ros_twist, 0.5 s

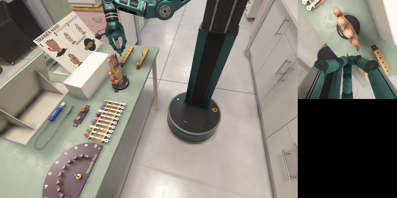R 352 -457 1090, 0 -1 -100, -83 -56 1, 0, tips 0 -7 152, 7 4 153, -6 4 152. Base. Camera 922 9 1556, -54 -30 -79, -41 91 -7

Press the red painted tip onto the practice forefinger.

twist: {linear: {x: 0.138, y: -0.029, z: 0.066}, angular: {x: -0.12, y: -0.01, z: 0.10}}
gripper: {position: 0.000}
thumb: {thumb_x: 0.002, thumb_y: 0.002, thumb_z: 0.000}
index: {index_x: 0.000, index_y: -0.003, index_z: 0.000}
middle: {middle_x: 0.002, middle_y: 0.000, middle_z: 0.000}
cmd_vel: {linear: {x: 0.000, y: 0.000}, angular: {z: 0.000}}
